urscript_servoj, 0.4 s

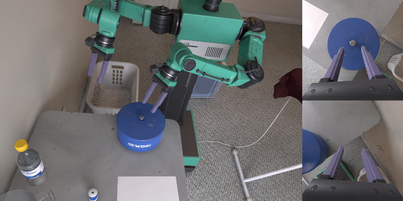R joints 97 129 -80 126 -97 88 35, 279 -447 932, 28 -22 -93, -63 -78 0, 48. L joints 73 -8 -69 80 -125 84 28, 381 -228 899, 28 -37 -89, -79 -61 0, 46. Torso joints 673. Camera 981 -309 1544, -69 10 -71, 1 99 13
servoj([1.6851, 2.2465, -1.3956, 2.1971, -1.6881, 1.5300, 0.6104]) # right
rq_move(103) # right
servoj([1.2748, -0.1443, -1.2110, 1.4013, -2.1770, 1.4740, 0.4859]) # left
rq_move(109) # left
set_torso([0.673])

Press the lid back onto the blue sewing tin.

servoj([1.6849, 2.2457, -1.3958, 2.1956, -1.6884, 1.5296, 0.6100]) # right
servoj([1.3710, -0.1152, -1.1206, 1.4990, -2.0868, 1.6126, 0.5294]) # left
